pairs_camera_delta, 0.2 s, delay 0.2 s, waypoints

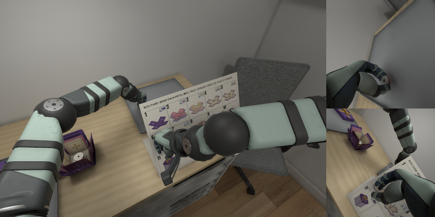R 3 138 477, 0 69 73, -61 -57 54, 14, tips 12 26 105, 20 53 105, 5 53 105, -8 34 55. L -114 -14 811, -10 67 74, -31 68 -66, 18, tips 12 -23 105, 20 -54 105, 5 -53 105, -8 -35 50. Base. Camera 612, 0 -69 -72

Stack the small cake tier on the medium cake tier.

R: position x=-8 y=-2 z=+1 rotation rx=+0.0 ry=+0.5 rz=-0.1 grip=+1 thumb thumb_x=+0 thumb_y=-1 thumb_z=+0 index index_x=+0 index_y=+0 index_z=-1 middle middle_x=+0 middle_y=+0 middle_z=+0 ring ring_x=+0 ring_y=+0 ring_z=-1 | L: position x=-55 y=+26 z=-70 rotation rx=-0.1 ry=+0.2 rz=+0.3 grip=-15 thumb thumb_x=+1 thumb_y=-8 thumb_z=-2 index index_x=-1 index_y=+4 index_z=-1 middle middle_x=+0 middle_y=+4 middle_z=-1 ring ring_x=+0 ring_y=-1 ring_z=-1 | base forward=+0 left=+0 turn_left=+0.0
